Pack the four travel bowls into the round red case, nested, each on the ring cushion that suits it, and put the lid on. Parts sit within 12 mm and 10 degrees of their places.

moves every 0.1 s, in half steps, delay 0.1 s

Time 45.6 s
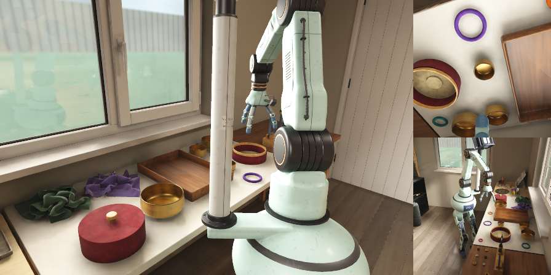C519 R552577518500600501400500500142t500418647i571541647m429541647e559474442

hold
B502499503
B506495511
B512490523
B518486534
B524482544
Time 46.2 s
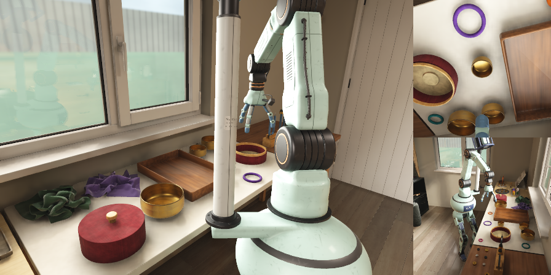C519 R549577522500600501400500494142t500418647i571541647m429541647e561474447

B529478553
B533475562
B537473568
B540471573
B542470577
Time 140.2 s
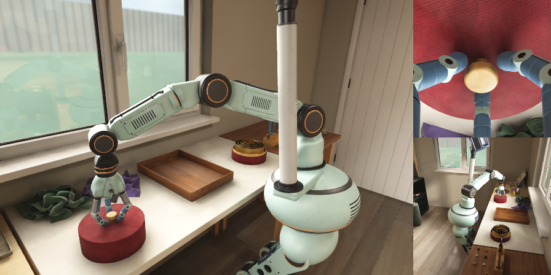C519 R427623423499600500400499501032t500477647i521512646m479512647e502532455

Rt500505500i496497500m504497500
Rt500500499i496497500m504497500
Rt500499500i496497500m505498500
Rt500504498i496498498m504498498
Rt500513496i489495494m512494494
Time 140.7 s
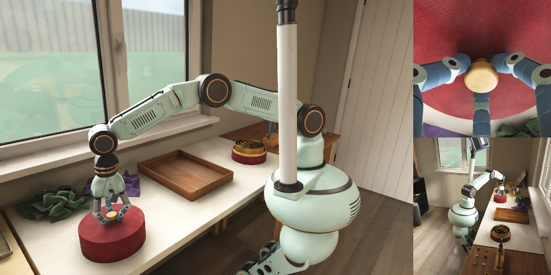C519 R427623423499600500400499501024t500479647i517509647m483509647e502532456

Rt500519492i482490489m518490489
R500502500t500519491i480489488m520488488
Rt500516492i481487488m519487488
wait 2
R500492500
R500480500
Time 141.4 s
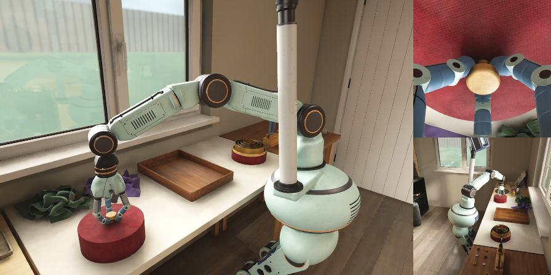C519 R427624423499600500400499501019t500483646i515509646m485509646e502532455

R504464504
R511454513
R521448528
R535452545
R549462561
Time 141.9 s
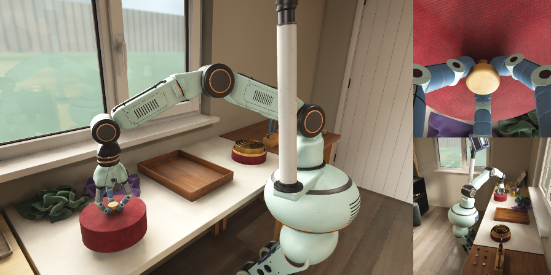C519 R431613427499600500400499501018t500483646i515509646m485509646e507519460

R560472574
R567480583
R569486585
R570488587
R570488587
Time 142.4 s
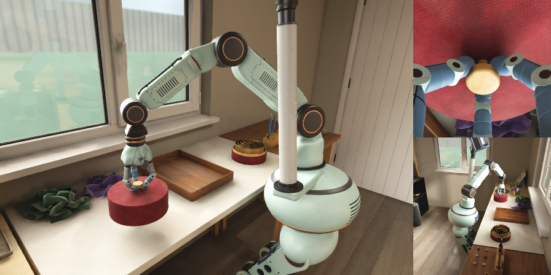C519 R448608448499600500400499501018t500483646i515509646m485509646e519498474

R569488585i482487488m518486488
R569488585
R572488587
R572488587
R569488585
